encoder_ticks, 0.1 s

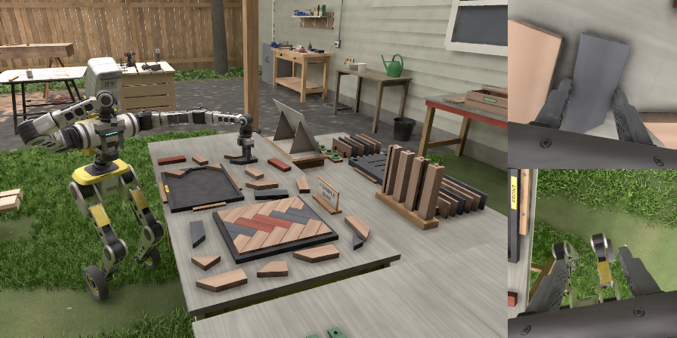R joints 120 35 -84 98 -61 109 -111, 381 -131 237, 0 0 -100, 0 -100 0, 60. L joints 92 55 -88 45 -92 93 56, 516 526 30, 0 0 -100, 92 -40 0, 48. Torso joints 281. Base. Camera 1727 -748 749, -61 68 -41, 74 67 -1
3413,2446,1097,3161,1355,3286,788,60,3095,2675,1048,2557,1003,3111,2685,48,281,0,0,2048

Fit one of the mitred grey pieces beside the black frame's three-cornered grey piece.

3413,2447,1097,3162,1356,3286,788,60,3118,2673,1050,2556,997,3135,2683,38,281,0,0,2048
